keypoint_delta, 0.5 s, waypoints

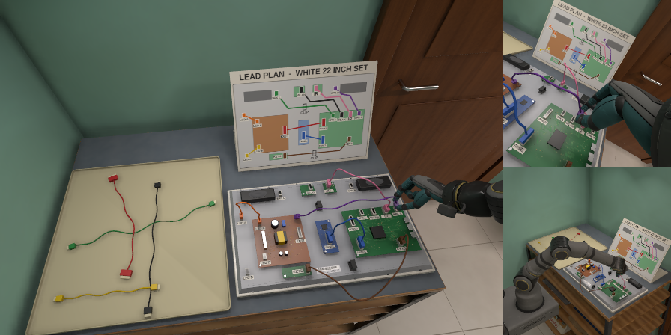R 345 608 341, -39 92 -5, -11 1 99, 2, tips 12 28 104, 13 49 106, 6 37 53. Base. Camera 1601, 0 81 59, 100 0 0

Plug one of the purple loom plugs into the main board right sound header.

R585586546442465499443465490t502519493i503481492m500500500 B500500500
